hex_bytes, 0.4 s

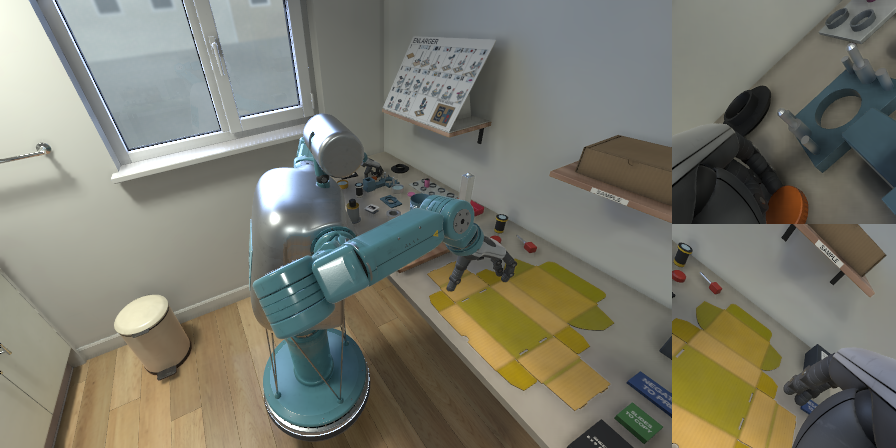R 255 499 479, 0 100 0, 97 0 24, 96, tips 15 -12 123, 21 106 124, 4 106 125. L 136 786 1536, 1 100 0, -88 1 -48, 18, tips 16 -23 106, 17 -69 107, 6 -44 72. Base. Camera 1541, -5 57 82, 100 9 0

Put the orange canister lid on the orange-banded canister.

8008008008008008000008008008008008008008008008007D98766F780080182BF6C80C7E77FB80C8287F88007FE7C8800800800
